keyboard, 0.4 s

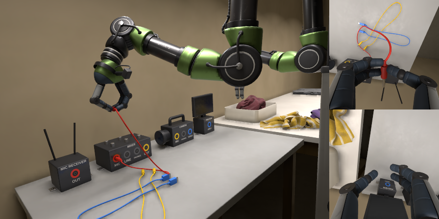R 392 168 1193, 0 100 0, -46 0 -89, 27, tips 0 -23 146, 12 21 146, -12 21 146. L -160 115 663, -1 100 5, -68 3 -73, 6, tips 0 13 126, 12 -9 130, -12 -11 130. Base. Camera 385, -1 18 98, 100 7 0

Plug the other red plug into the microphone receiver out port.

L> a54 f85 s2 k1 e3 x6
